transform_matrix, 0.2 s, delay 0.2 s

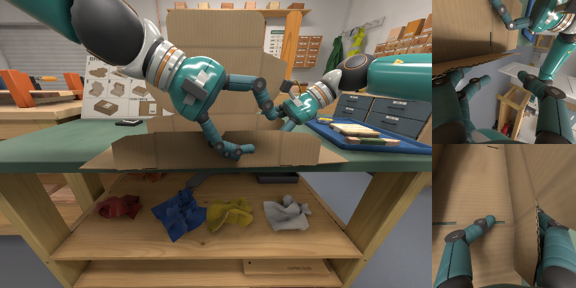R 575 -120 872, 17 74 -65, 97 0 25, 40, tips 0 -23 143, 12 36 147, -12 32 147. L 427 -67 935, 7 -83 -55, 6 -55 83, 62, tips 0 33 146, 12 -62 147, -12 -31 147. Base. Head 0 24. Camera 195 0 1011, 91 0 -41, 0 -100 0
right matrix: -0.182 0.969 0.167 0.575 0.669 -0.002 0.743 -0.120 0.721 0.247 -0.648 0.872; gripper: 0.040; thumb: 0.000 -0.023 0.143; index: 0.012 0.036 0.147; middle: -0.012 0.032 0.147
left matrix: 0.996 0.056 0.067 0.427 0.086 -0.550 -0.831 -0.067 -0.010 0.834 -0.552 0.935; gripper: 0.062; thumb: 0.000 0.033 0.146; index: 0.012 -0.062 0.147; middle: -0.012 -0.031 0.147
base: 0.000 0.000 0.000
head: 0.000 0.419

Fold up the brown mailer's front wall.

right matrix: -0.180 0.969 0.168 0.575 0.677 -0.002 0.736 -0.119 0.714 0.247 -0.656 0.858; gripper: 0.037; thumb: 0.000 -0.026 0.144; index: 0.012 0.029 0.146; middle: -0.012 0.026 0.146
left matrix: 0.980 0.092 0.176 0.391 0.198 -0.410 -0.890 -0.066 -0.010 0.908 -0.420 0.931; gripper: 0.048; index: 0.012 -0.033 0.147
head: 0.000 0.417
